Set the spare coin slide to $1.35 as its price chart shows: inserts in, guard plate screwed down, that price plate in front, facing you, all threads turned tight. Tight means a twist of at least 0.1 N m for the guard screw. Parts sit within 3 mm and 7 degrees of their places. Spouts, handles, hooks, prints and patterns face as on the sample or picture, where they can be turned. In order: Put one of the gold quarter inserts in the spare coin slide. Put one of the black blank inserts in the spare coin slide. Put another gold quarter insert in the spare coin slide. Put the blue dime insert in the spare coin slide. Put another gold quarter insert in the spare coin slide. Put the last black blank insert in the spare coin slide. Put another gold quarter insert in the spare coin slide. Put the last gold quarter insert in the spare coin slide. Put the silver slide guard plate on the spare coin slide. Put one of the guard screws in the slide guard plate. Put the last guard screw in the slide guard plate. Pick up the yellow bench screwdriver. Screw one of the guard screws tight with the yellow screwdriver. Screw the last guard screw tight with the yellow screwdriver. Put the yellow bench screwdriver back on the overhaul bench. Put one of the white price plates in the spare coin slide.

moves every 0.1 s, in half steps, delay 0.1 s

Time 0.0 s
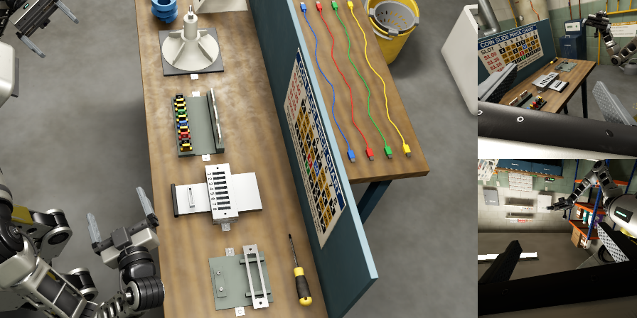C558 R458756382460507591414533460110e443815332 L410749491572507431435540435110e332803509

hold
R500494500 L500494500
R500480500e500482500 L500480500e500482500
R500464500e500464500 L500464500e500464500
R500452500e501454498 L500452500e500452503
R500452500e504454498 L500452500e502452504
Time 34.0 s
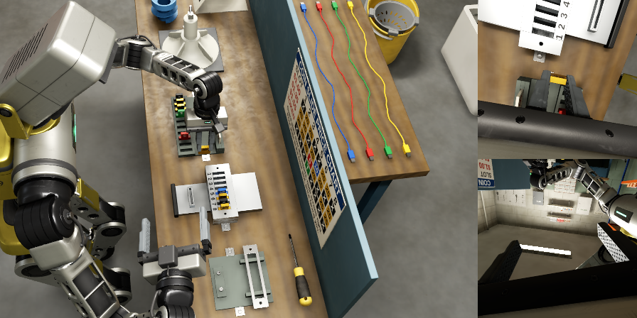C558 R491741368492507599406533490110e461799325 L505814453500597475402495481022e453783511

L548502410508500503500
L539508421506500502500
L525516443
L514518470500500500500
L506510487
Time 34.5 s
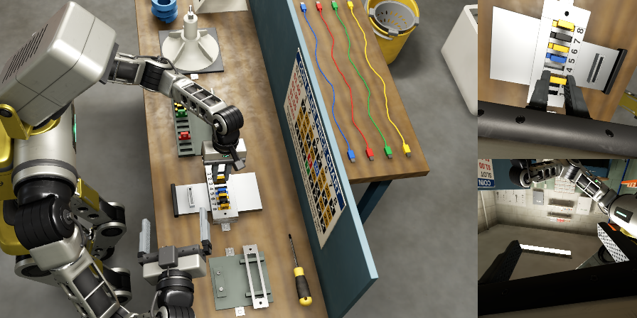C558 R491741368492507599406533490110e461799325 L516816432496598480402493481022e468779491

hold
hold
hold
hold
L500504503
L500508503502500501500
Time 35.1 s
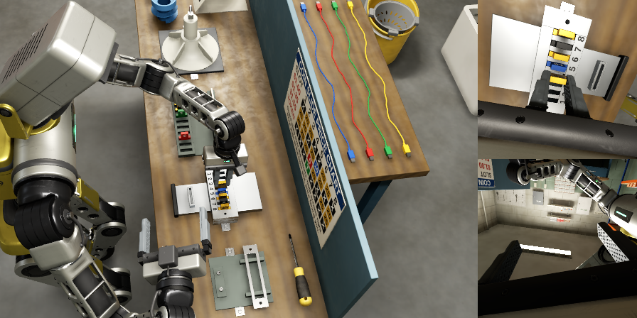C558 R491741368492507599406533490110e461799325 L517817430497598480402493481022e468779490

L503508500
L507504495501500498500
L504504498497500495500
L500506500492500491500
L498508503483500486500e469530529
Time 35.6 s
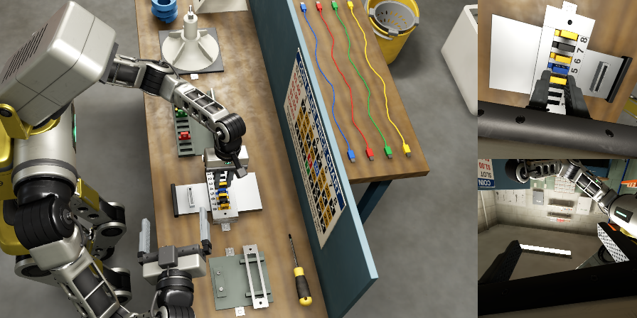C558 R491741368492507599406533490110e461799325 L517818430497598480402493481022e468780489

L496510505476502486500
L496516505482500491500
L498520503
L499514502500500500500
hold
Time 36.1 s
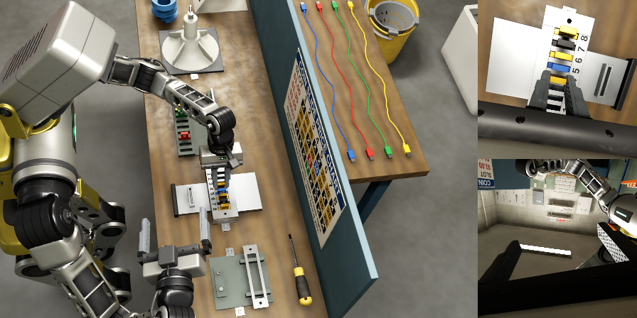C558 R491741368492507599406533490110e461799325 L517822431506594467402500482022e461786496

hold
L500500500500500500513
hold
hold
L500500500
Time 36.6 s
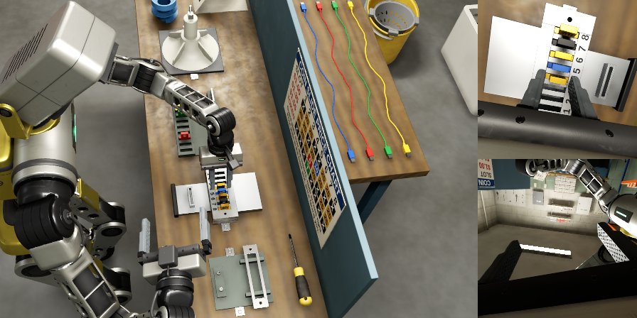C558 R491741368492507599406533490110e461799325 L517823431506594467402500482035e461786496

L500496503
L497472510
L490450525
L477460555
L466484582
L458498595
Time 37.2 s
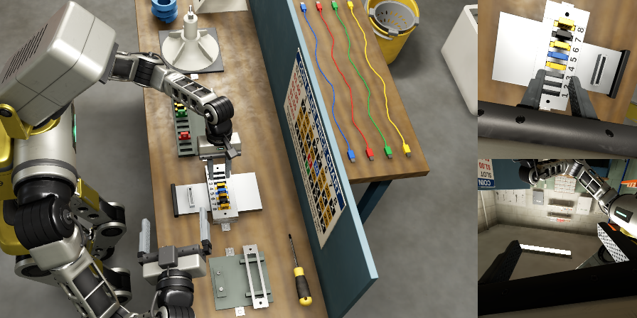C558 R491741368492507599406533490110e461799325 L514815437506594467402500482035e460784501

L456502595e440502570
L457502596e436498564
L457500596502500501500
L457500596
L457502596
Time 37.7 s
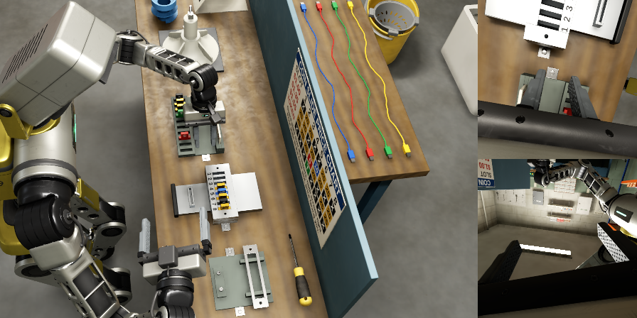C558 R491740368492507599406533490110e461799325 L503815463506594467402500482035e443783520

L458502595
L458500595
L457500596
L457500596
L458502595
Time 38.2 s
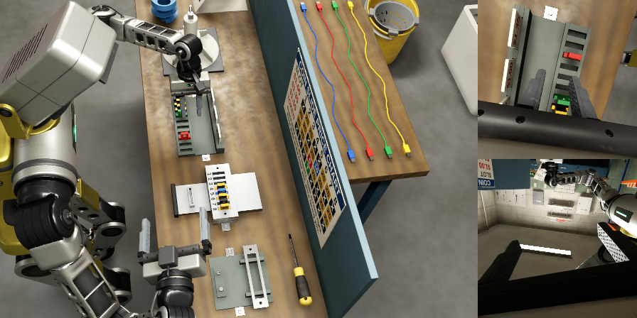C558 R491741368492507599406533490110e461799325 L492815488506594467402500482035e423775535

L460506593
L466524578
L476546560
L488554531
L497546510
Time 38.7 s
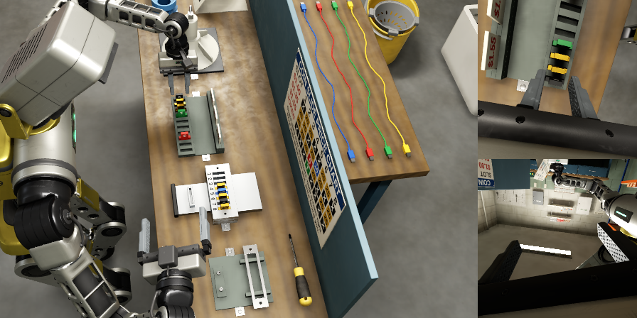C558 R491741368492507599406533490110e461799325 L482820510506594467402500482035e408765541

L500528500
hold
hold
hold
hold
L500500500500500500466
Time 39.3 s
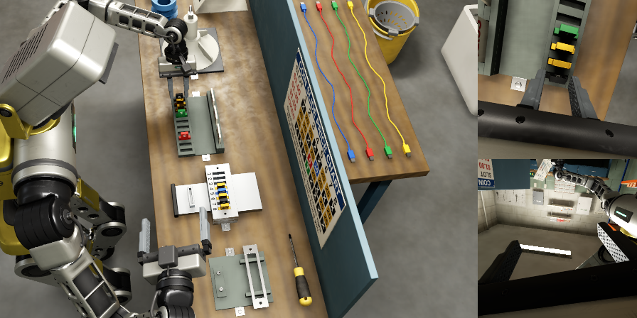C558 R491741368492507599406533490110e461799325 L482827511506594467402500482035e408766541

hold
hold
hold
L500494500
L500468500
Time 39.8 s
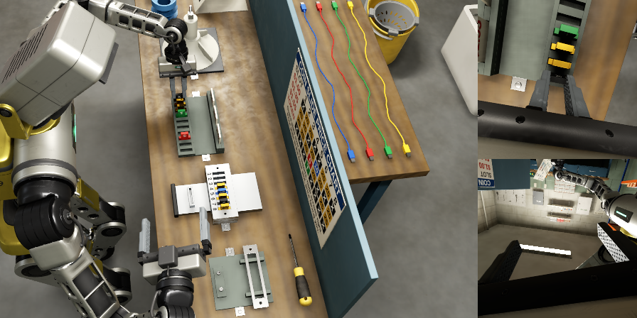C558 R491741368492507599406533490110e461799325 L482827511506594467402500482021e408766541

L502440497
L508430483502500501500
L517436465
L530462437503500502500
L537488417505500504500
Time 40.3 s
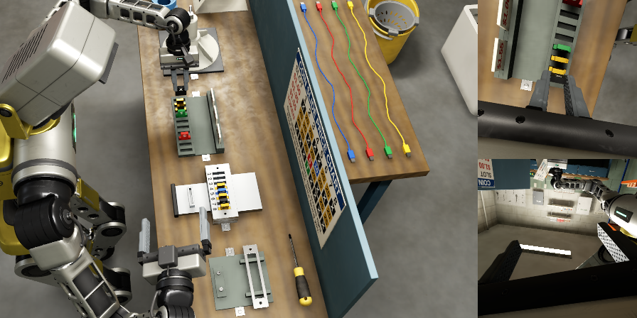C558 R491741368492507599406533490110e461799325 L484812506505595469402499482021e410764541

L543502407505500504500
L543504407505500504500
L540504407503500502500
L542502408503500502500
L542502408505498504500
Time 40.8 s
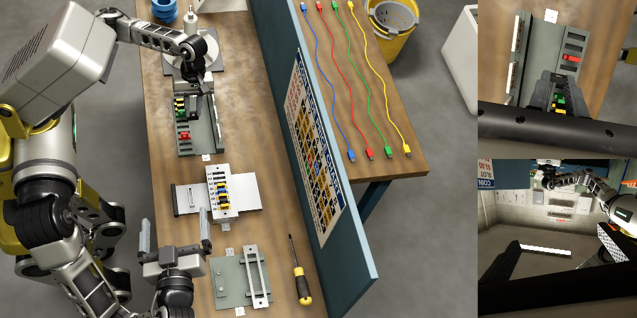C558 R491741368492507599406533490110e461799325 L495812482502596473402497482021e431776532

L543504407506498502500
L540504407506500502500e576520430
L540502407505500504500
L542502408503500502500
L542504408504500501500
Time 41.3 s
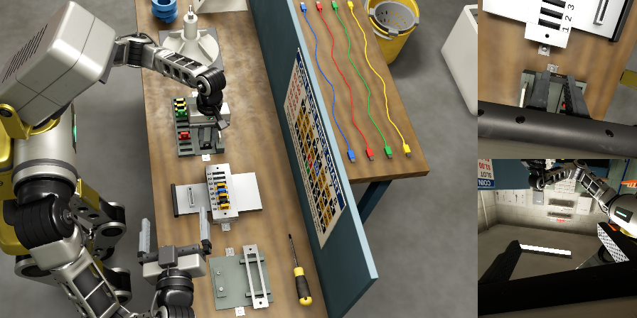C558 R491741368492507599406533490110e461799325 L506813457498597478402494481021e452781514

L541504410504500501500
L538506416503500502500
L528514435503500502500
L515520458
L505514481
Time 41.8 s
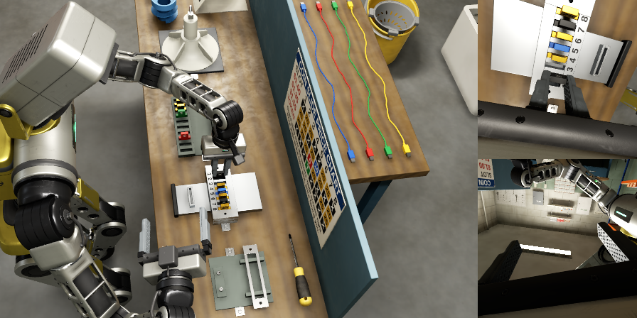C558 R491741368492507599406533490110e461799325 L515816436496598481402492481021e466779495

hold
L500500500
hold
L500500500
L500504500
L500508497
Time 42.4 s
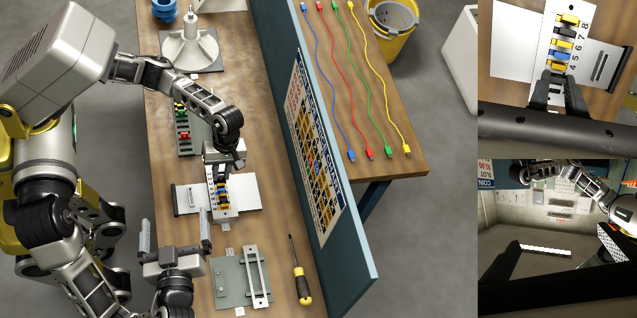C558 R491741368492507599406533490110e461799325 L516817434496598481402493481021e467780493

L504508495
L507504495498500499500
L504504498497500495500
L500506500492500491500
L496510502481500488500e469528526
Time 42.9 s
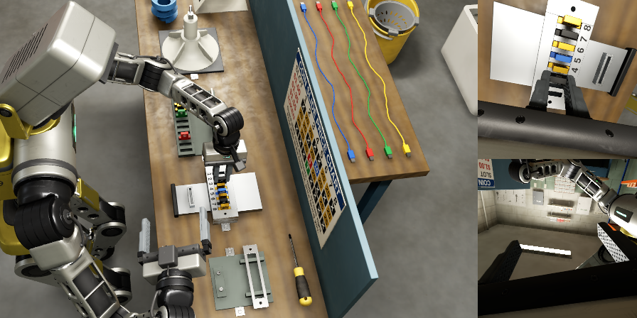C558 R491741368492507599406533490110e461799325 L516818434498598480402494481021e467780493

L496512505476500486500e458536533
L496516505482500491500
L499520502
hold
L500506500
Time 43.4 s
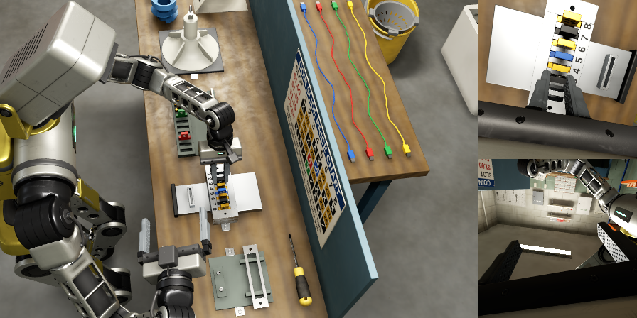C558 R491741368492507599406533490110e461799325 L516822435506594467402500482021e459786499

hold
hold
L499500502500500500513
hold
L500500500
hold
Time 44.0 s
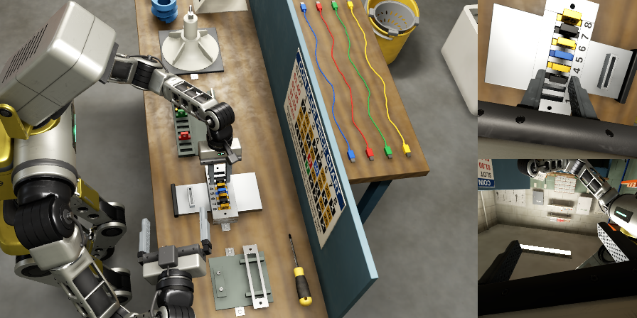C558 R491741368492507599406533490110e461799325 L516822435506594467402500482034e459787499

L499486504
L494460513
L484454536
L469472565
L457492586
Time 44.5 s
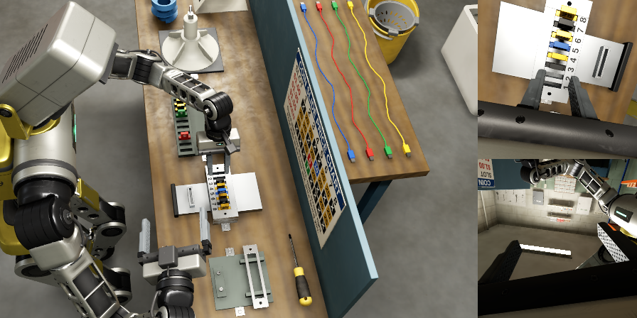C558 R491741368492507599406533490110e461799325 L513815440506594467402500482034e459785502

L454500591
L454500591502502501500
L455500592e433492562
L455502592
L454502591
